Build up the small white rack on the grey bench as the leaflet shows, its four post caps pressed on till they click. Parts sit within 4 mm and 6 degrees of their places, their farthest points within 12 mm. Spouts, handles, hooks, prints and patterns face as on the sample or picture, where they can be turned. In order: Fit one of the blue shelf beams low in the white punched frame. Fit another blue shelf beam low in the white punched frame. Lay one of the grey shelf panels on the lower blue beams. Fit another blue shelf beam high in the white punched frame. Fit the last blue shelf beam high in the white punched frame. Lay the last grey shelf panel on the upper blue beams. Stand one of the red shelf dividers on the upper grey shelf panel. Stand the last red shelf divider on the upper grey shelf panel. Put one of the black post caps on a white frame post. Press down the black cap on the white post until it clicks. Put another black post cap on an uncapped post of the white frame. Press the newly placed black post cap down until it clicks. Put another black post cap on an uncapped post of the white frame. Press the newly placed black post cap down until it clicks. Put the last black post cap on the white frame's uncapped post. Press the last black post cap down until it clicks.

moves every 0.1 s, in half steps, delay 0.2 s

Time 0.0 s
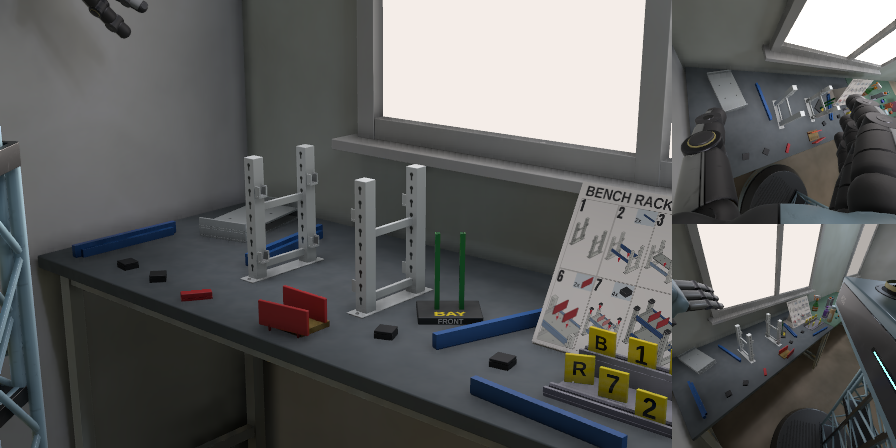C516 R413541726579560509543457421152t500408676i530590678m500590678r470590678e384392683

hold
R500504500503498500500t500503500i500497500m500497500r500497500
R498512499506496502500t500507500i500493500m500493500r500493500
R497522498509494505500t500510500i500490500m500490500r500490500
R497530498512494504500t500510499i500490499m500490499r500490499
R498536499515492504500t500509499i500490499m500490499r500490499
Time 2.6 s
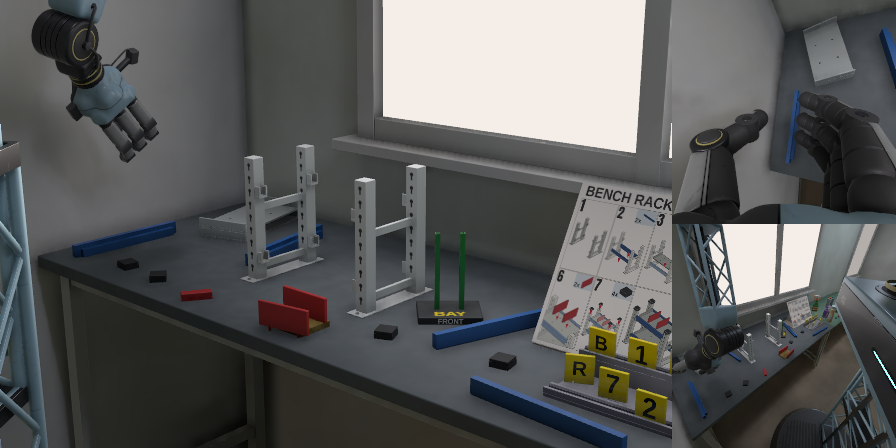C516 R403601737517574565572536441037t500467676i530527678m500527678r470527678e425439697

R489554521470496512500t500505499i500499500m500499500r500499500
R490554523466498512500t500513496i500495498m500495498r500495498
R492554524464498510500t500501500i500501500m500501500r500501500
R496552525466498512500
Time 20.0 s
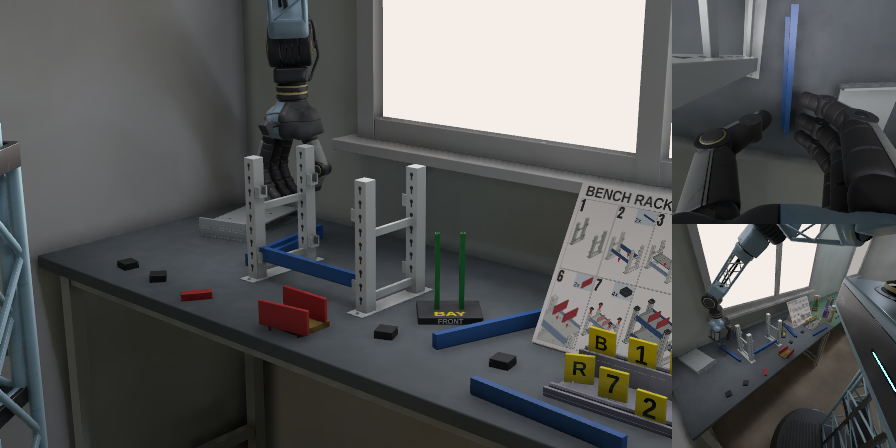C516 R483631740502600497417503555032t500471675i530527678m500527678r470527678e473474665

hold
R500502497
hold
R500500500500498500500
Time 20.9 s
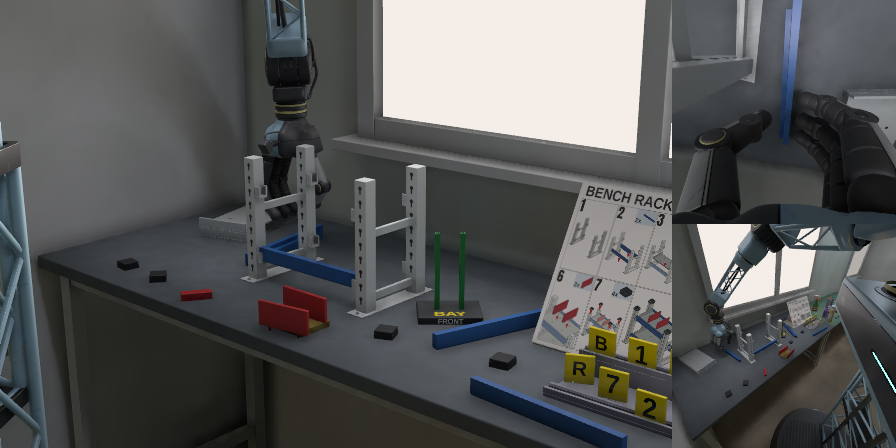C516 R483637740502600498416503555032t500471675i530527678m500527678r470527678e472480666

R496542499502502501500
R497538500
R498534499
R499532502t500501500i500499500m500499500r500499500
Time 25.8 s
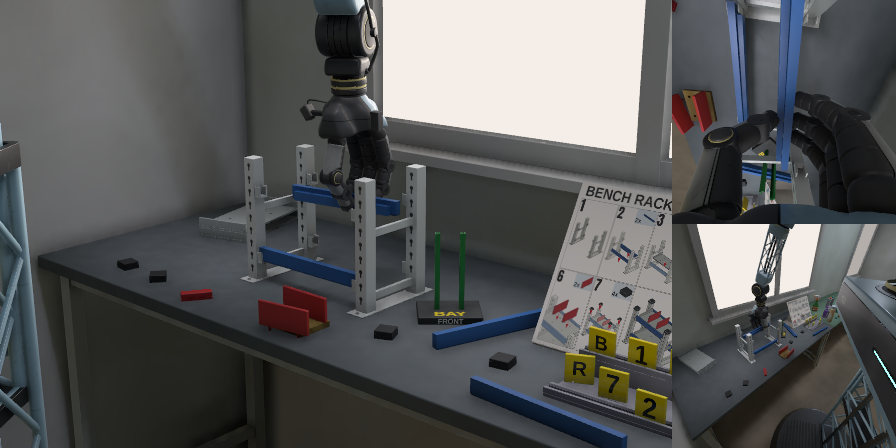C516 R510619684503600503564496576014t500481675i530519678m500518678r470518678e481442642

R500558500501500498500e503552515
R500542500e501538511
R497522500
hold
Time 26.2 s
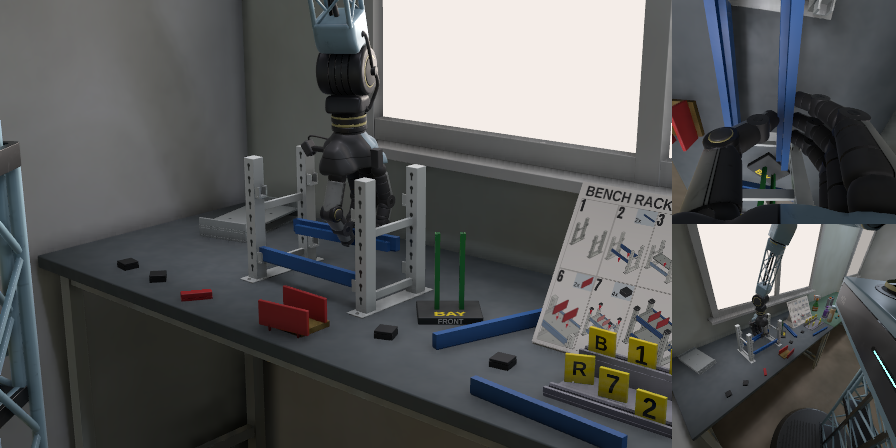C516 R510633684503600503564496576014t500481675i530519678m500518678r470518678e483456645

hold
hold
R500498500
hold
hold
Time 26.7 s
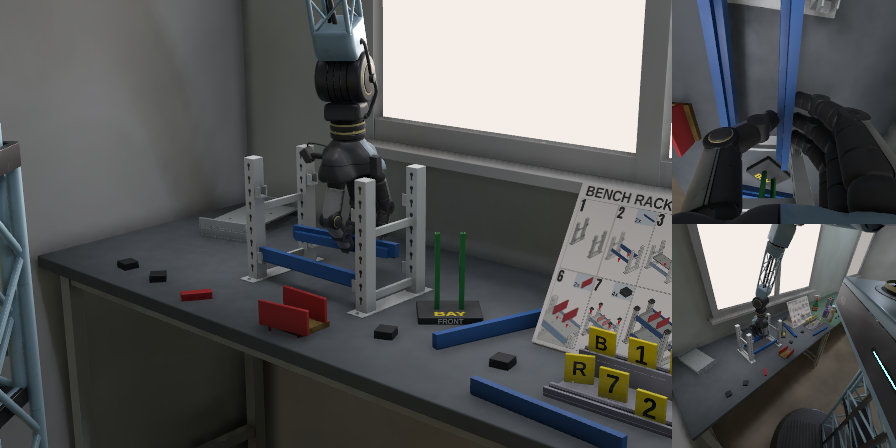C516 R510635684504600503564495576014t500481675i530519678m500518678r470518678e483459646

R506494502504500501500
R509492505508500503500
R512492507
R513496510
R511498511
R512498504t500521491i500486495m500487495
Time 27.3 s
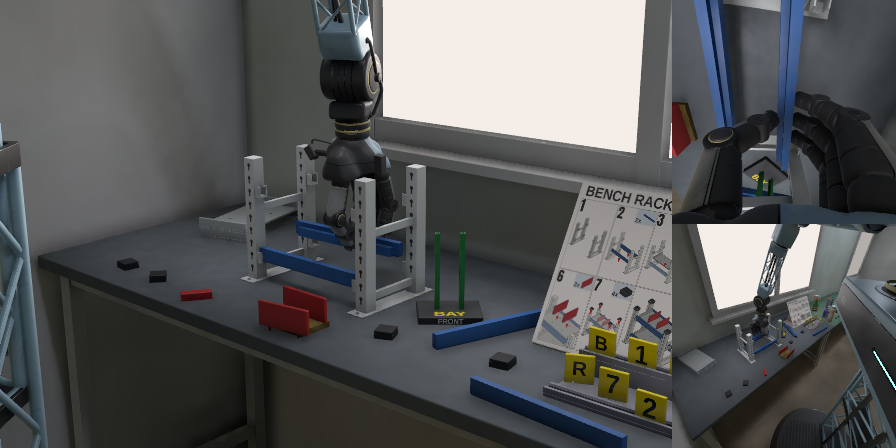C516 R512634685502600506564494576014t500481675i530519678m500518678r470518678e485459642

R510496503502502501500
R505494504502506501500
R503494502500506500500
R503494502501506498500
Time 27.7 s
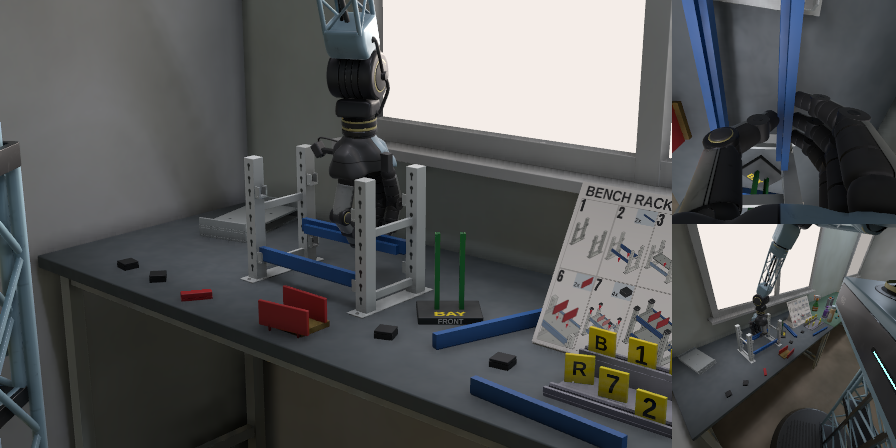C516 R514634687502600506565494576014t500481675i530518678m500518678r470518678e486460640

R502496504
R504500505500502500500
R507504508i500489495
R508508509
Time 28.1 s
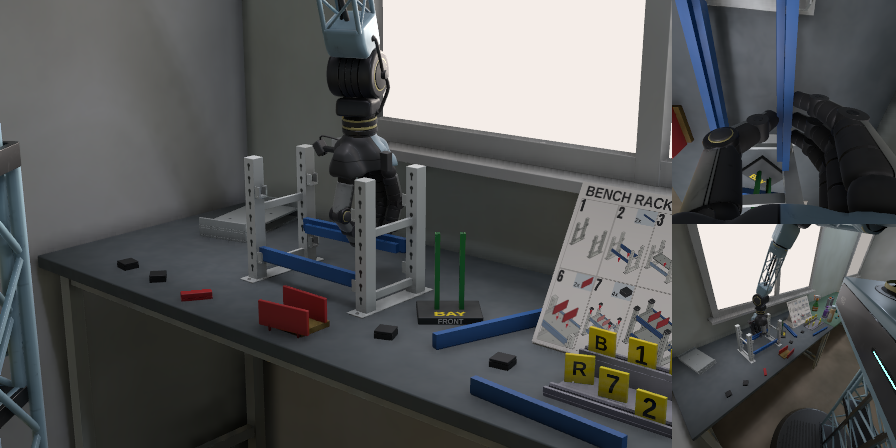C516 R514633687503600507568493573014t500481675i530517677m500518677r470518678e485460641

R508508509
R508508509
R507506508
R505506504
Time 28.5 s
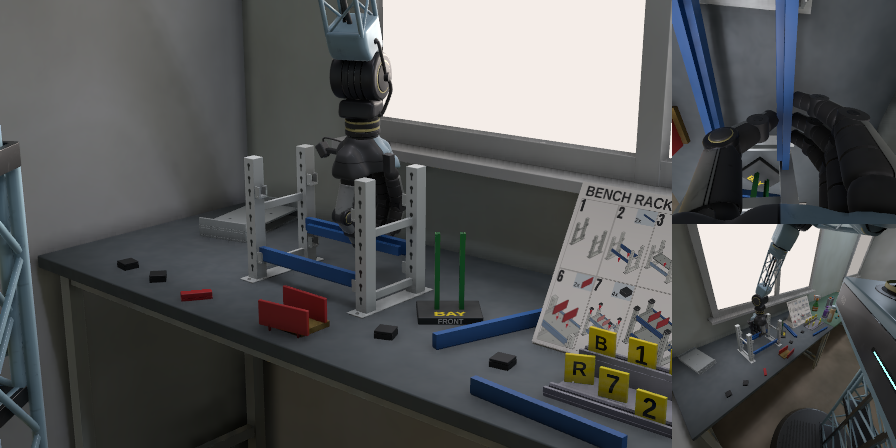C516 R515635688502600506568494573014t500481675i530517677m500518677r470519678e486462641

hold
hold
hold
R500500500500506500500
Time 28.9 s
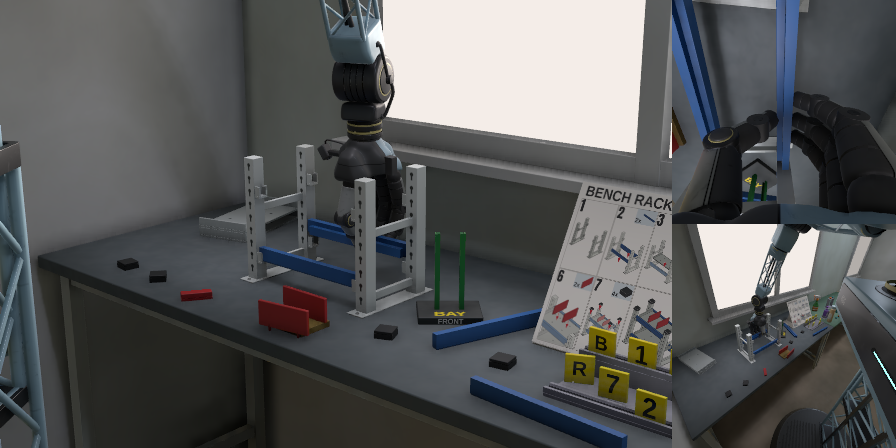C516 R516636689502600506568494573014t500481675i530517677m500518677r470518678e486464641

R499500502500512500500
R499502502501514498500
R500502503500512497500
R500502503498510499500
R500504503498508499500
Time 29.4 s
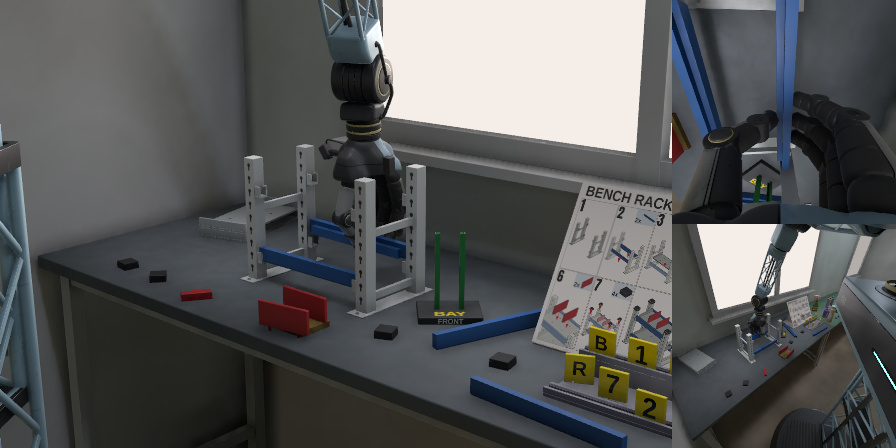C516 R516636689503600507572493569014t500481675i530517677m500518677r470518678e485463642

R500506503
R500506503
R500504500
hold
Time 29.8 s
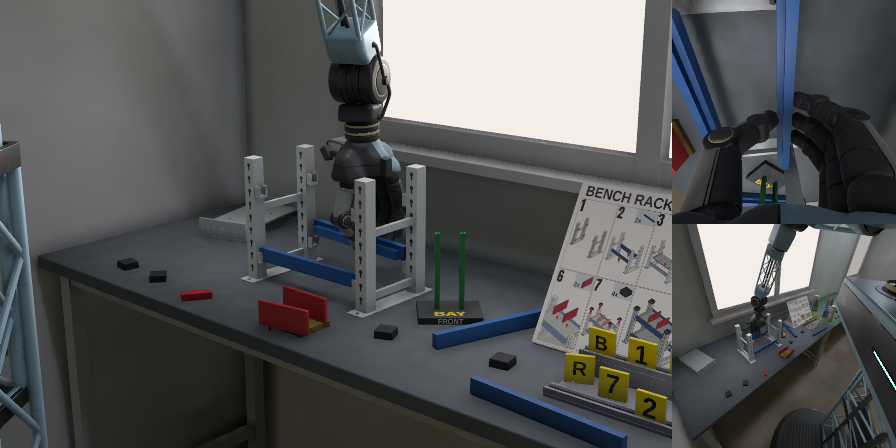C516 R516636689504600506576493565014t500481675i530517677m500518677r470518678e484463645

Rt500522490i500490497r500487495
hold
hold
R500500500498494499500
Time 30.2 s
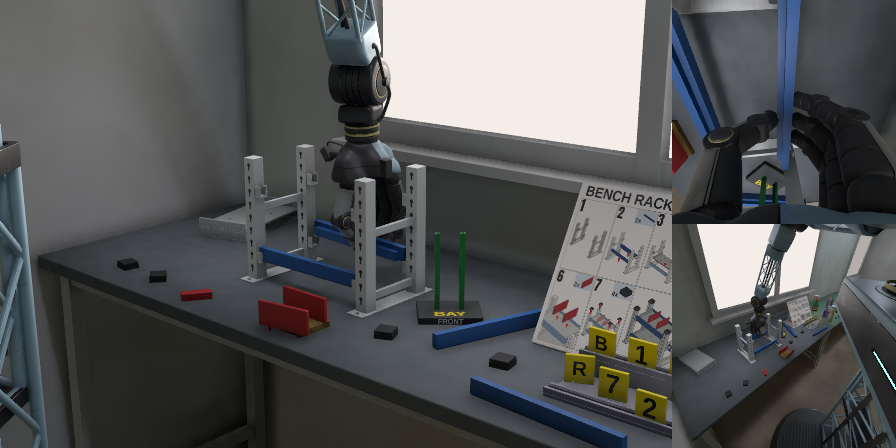C516 R516637689504600506576493565014t500481675i530517677m500518677r470518678e484463645

R500500500498488499500
R500500500500486500500
R500500500500488500500
R498502499500492500500
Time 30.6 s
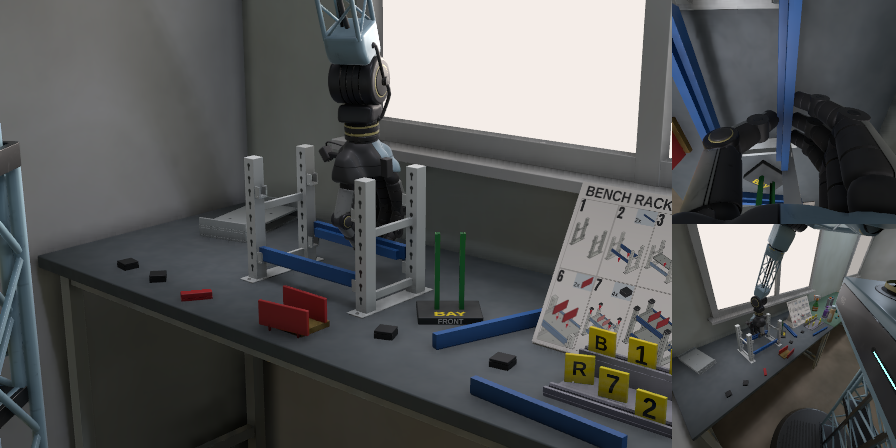C516 R516637689504600505573493568014t500481675i530518677m500518677r470518678e484463645

hold
hold
R498502499498498503500
Ri500488495
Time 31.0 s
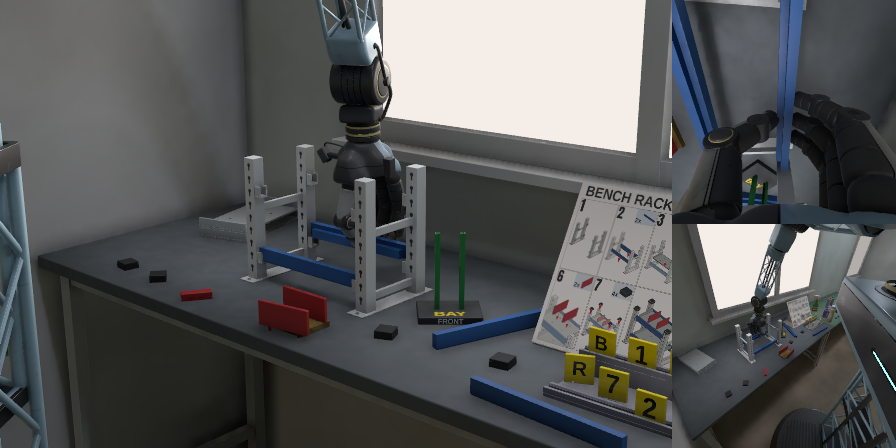C516 R516637690504600506569493572014t500481675i530518677m500518677r470518677e485464644

R497504500498498503500
R497504500496498505500
R497510500
R497514500
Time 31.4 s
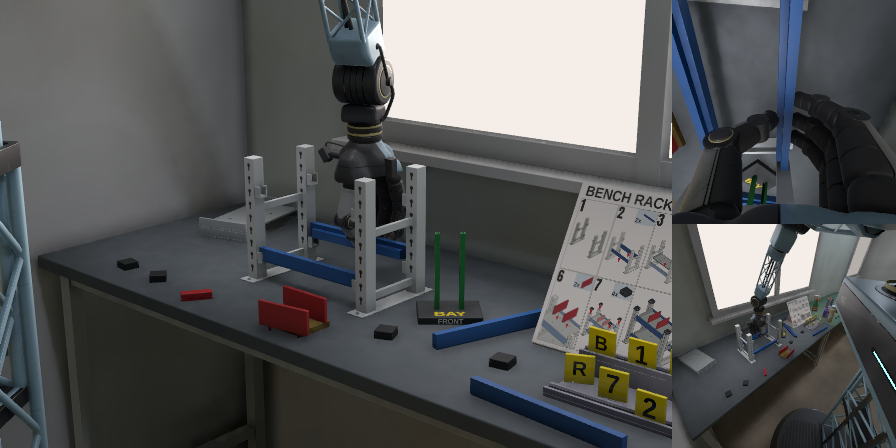C516 R516637690502600505568495573014t500481675i530518677m500518677r470518677e485465642

R497518500
R499518502
R499518502
R499518502
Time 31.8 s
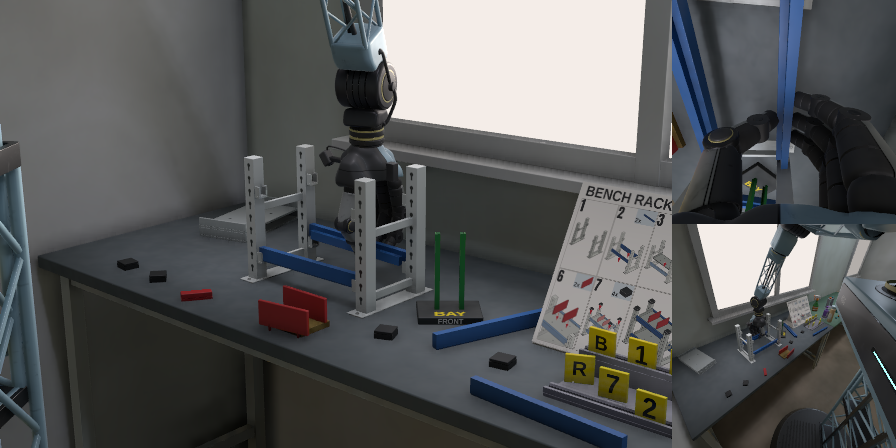C516 R516639689500600504568497573014t500481675i530518677m500518677r470518677e486468642

hold
hold
hold
Rt500511496i500494498m500494498r500494498
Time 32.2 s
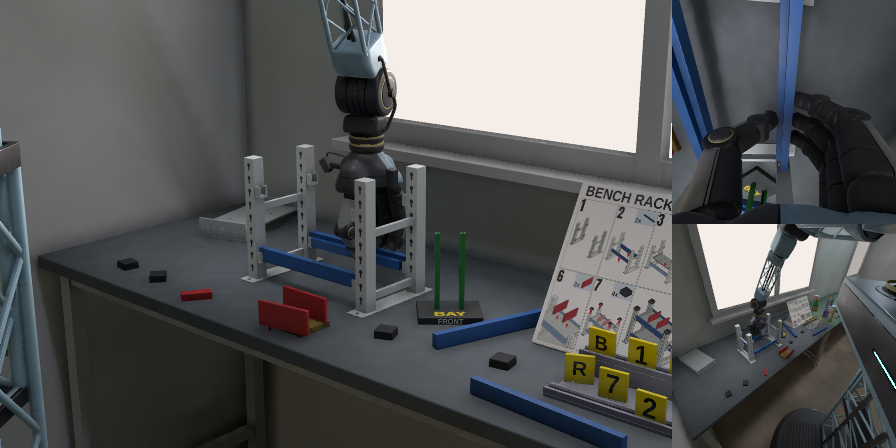C516 R516642690500600504568497573014t500481675i530518677m500518677r470518677e486470642

Rt500499500i500499500m500499500r500499500
Ri500501500m500501500r500501500
hold
R498502499t500500499i500501500m500501500r500501500
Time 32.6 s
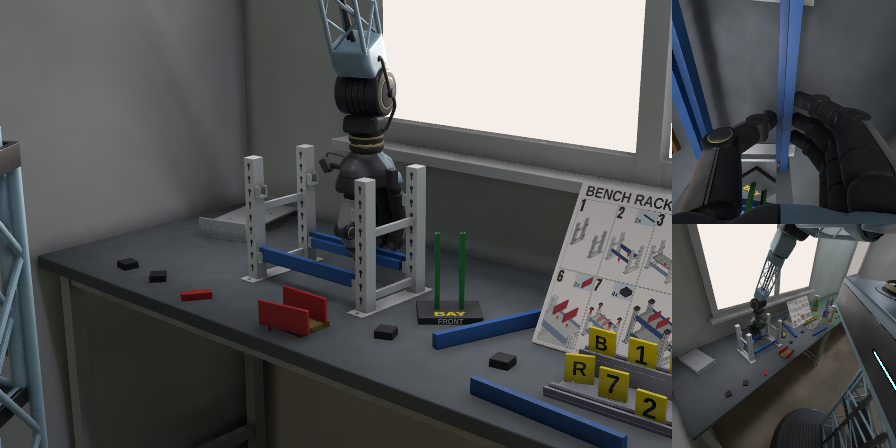C516 R516642690501600504568497573016t500479676i530518677m500518677r470518677e486470643

Rt500499500i500501500m500501500r500501500
Rt500495500i500505500m500505500r500505500
Rt500492500i500508500m500508500r500508500
Rt500494500i500506500m500506500r500506500
hold
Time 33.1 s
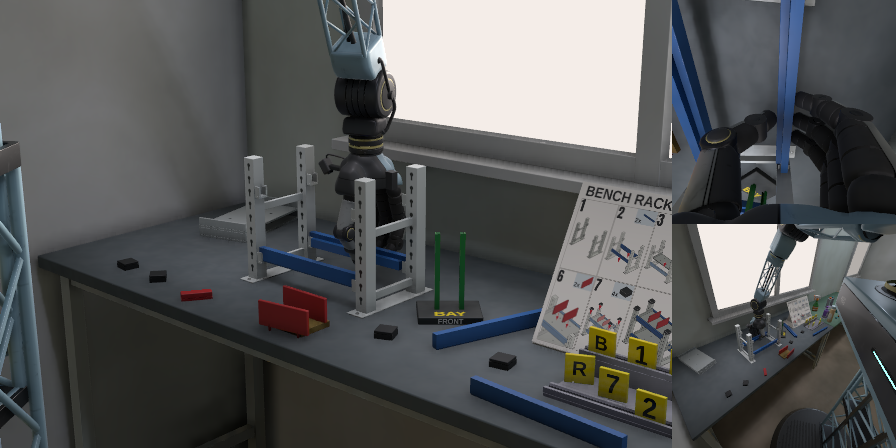C516 R516642690500600504568497573021t500477675i530521677m500521678r470521678e486471643

R500494500
R500486500
R500476500
R500466500
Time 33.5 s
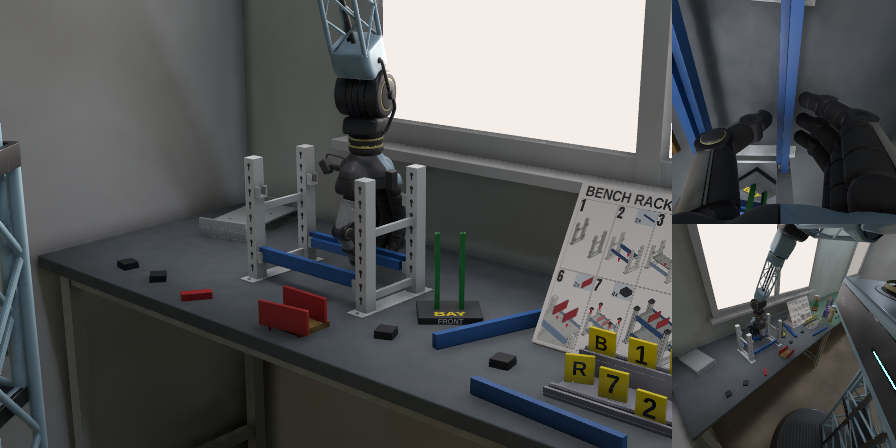C516 R516642690500600504568497573032t500472676i530527677m500527678r470527678e486470642

R497452500500498500500t500503500i500498500m500498500r500497500e500456490
R494438501501494496500t500504500i500494500m500494500r500494500e496438492
R488426503503484490500t500504500i500491500m500495500r500496500e481416511
R478416509508470483500t500504500i500496500m500496500r500496500e462398536
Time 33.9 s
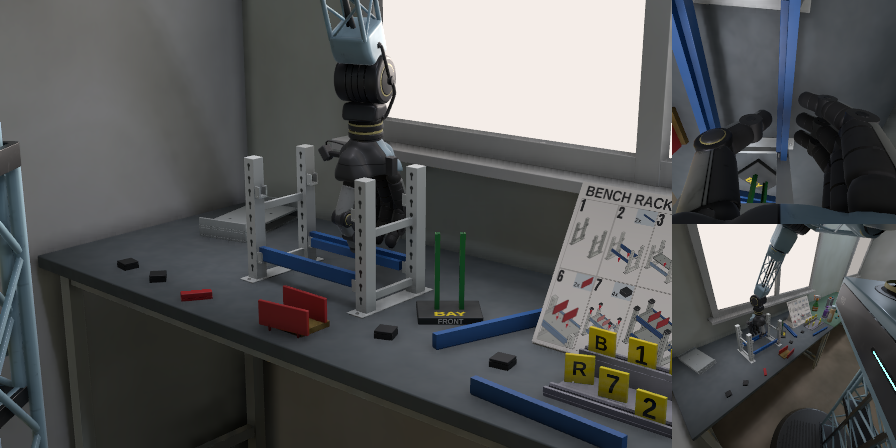C516 R516635690501600504567497574032t500472676i530527677m500527678r470526678e486463642

R471420511507464480500t500504500i500496500m500496500r500496500e449398549
R473438509503466482500t500504500m500496500
R475456509502468484500t500502500i500499500m500499500r500499500
R475460509502468484500t500499500
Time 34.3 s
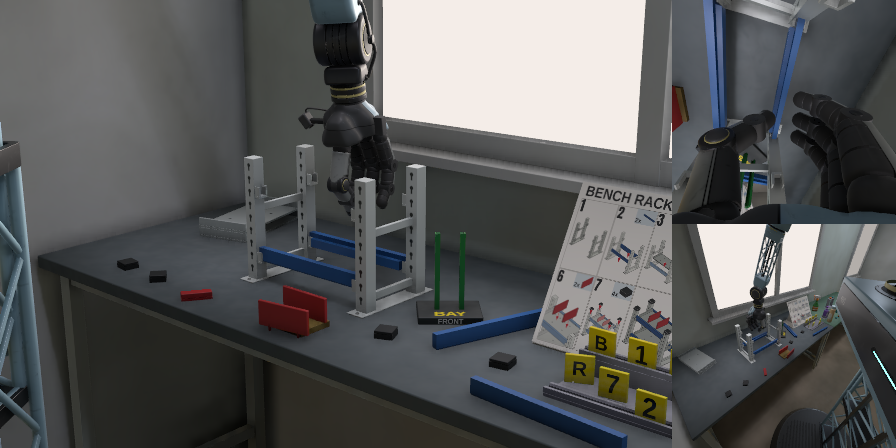C516 R512618691511599510551486585021t500477675i530520677m500521678r470521678e478443648

R471460511501468486500t500501500
R471460511499468484500t500507498i500497499m500496499r500497499e415466581
R474464510498468483500t500514495i500493498m500493498r500493498e416474576
R468460516497464485500t500499501i500501501m500500501r500500501
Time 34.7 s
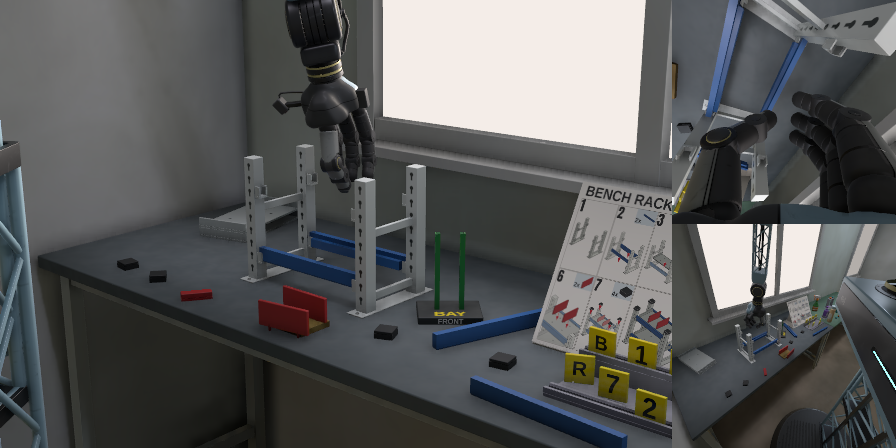C516 R507608693519597516527479594018t500478675i530519678m500520678r470520678e463431664

R459454521494456485500t500498501i500502501m500502501r500502501
R450454525491448485500t500494502m500502501r500502501
R448458531488444486500t500497501
R447468532487446487500t500498501
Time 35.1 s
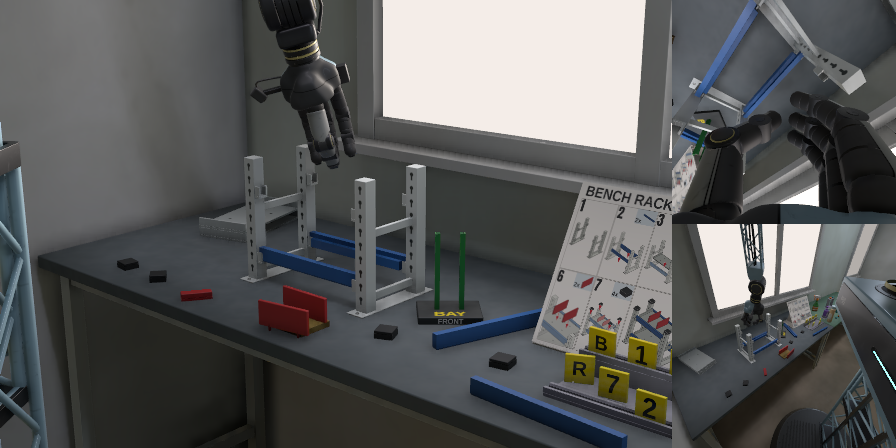C516 R500599696525595520497480598011t500483674i530517678m500517678r470517678e445424678

R448476535487446490500
R448486538487446490500
R452496539489446489500
R451508543489444489500
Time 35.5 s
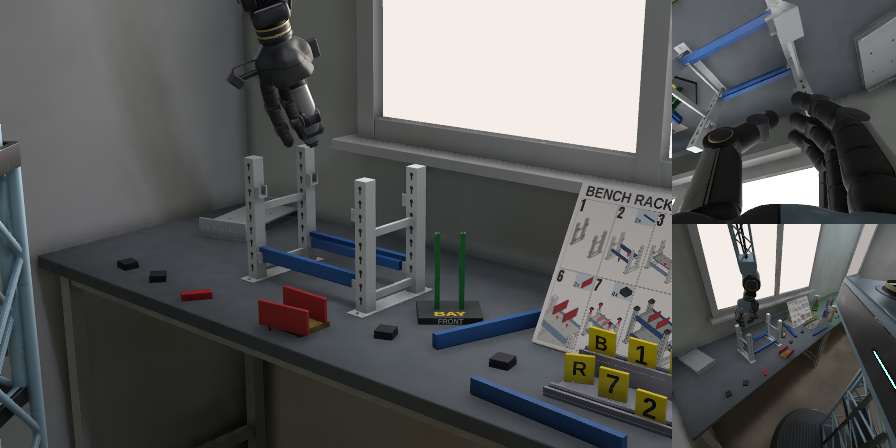C516 R488591704525594523456490589014t500480675i530518678m500518678r470518678e428419687

R453516545489444489500
R456520544490446487500
R456526547491446488500
R457530550491446488500
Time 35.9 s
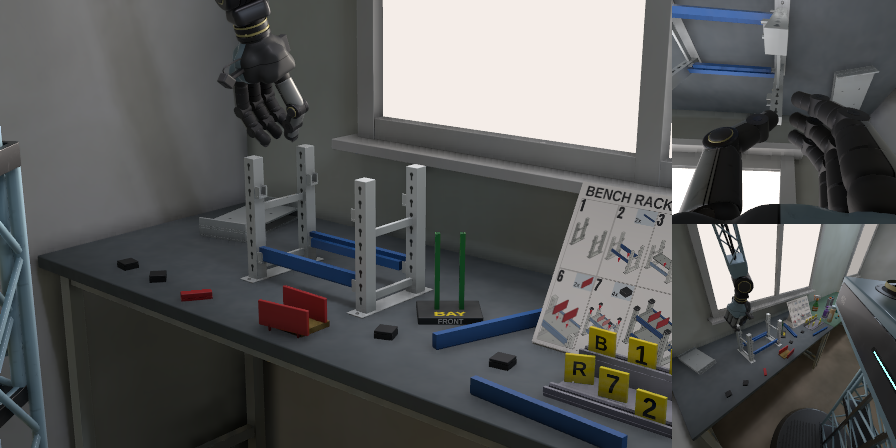C516 R478592713523594524423502564014t500480676i530518678m500518678r470518678e413422696

R459534547493446487500
R461536548493444487500
R462538549491444485500
R465538549492446484500
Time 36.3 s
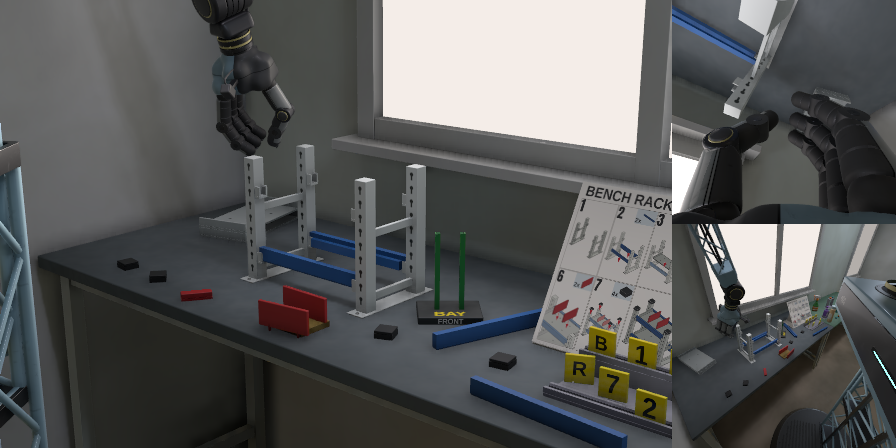C516 R469599723520594527405513527014t500480676i530518678m500518678r470518678e398433705

R463538548494446485500
R464538550494446485500
R465538549491446485500
R465538549487446487500
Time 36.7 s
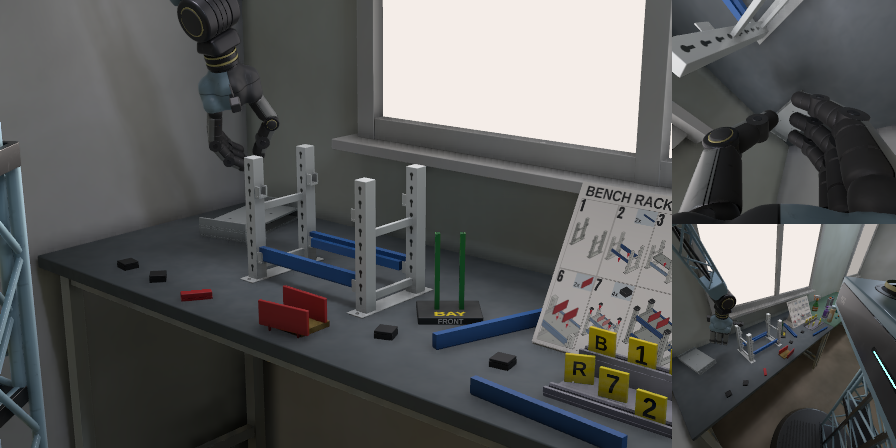C516 R461607734519594529404524485014t500480676i530518678m500518678r470518678e384446711

R465538549485444491500
R467538550482444494500e480544507
R467542550479446494500
R469546547480450497500
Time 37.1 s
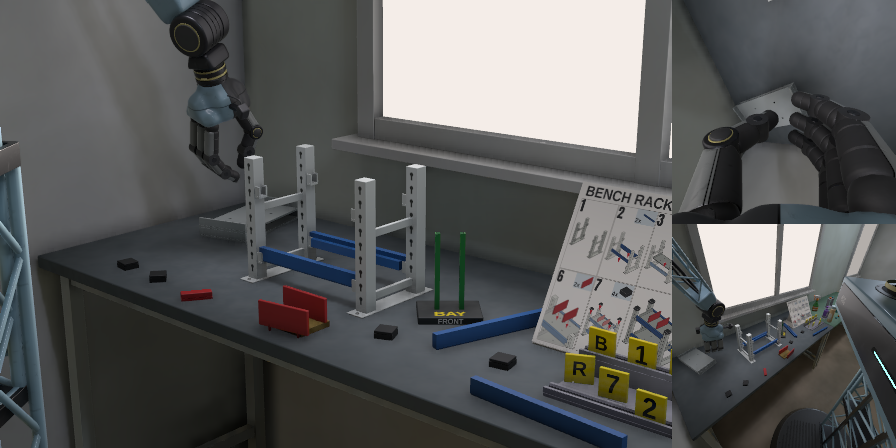C516 R453615745515595527422528445014t500480676i530518678m500518678r470518678e374457714

R473554538483460499500
R483554522486474502500
R491548511490488503500
R499532504
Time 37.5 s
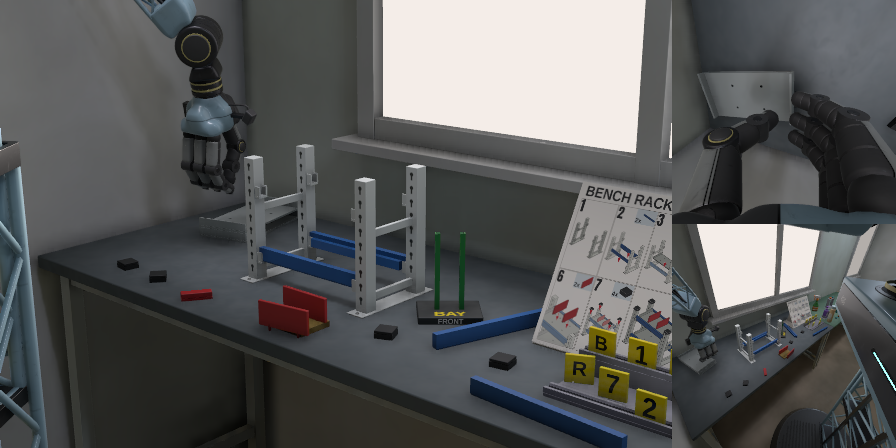C516 R446626754509598517448519417014t500480676i530518678m500518678r470518678e371469715

R500516500500500500500
R501502498
R500498500
hold
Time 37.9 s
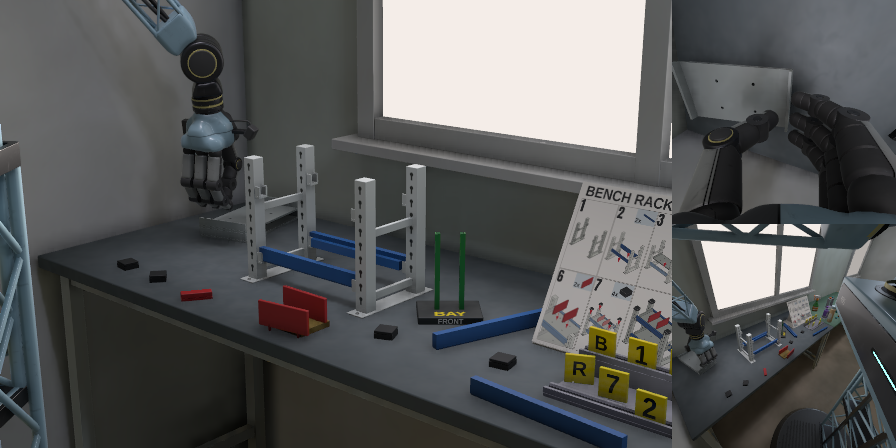C516 R445633756507599513453515413014t500480676i530518678m500518678r470518678e371477716

hold
R500512500
R500526500
R500532500497502500500
R500530500
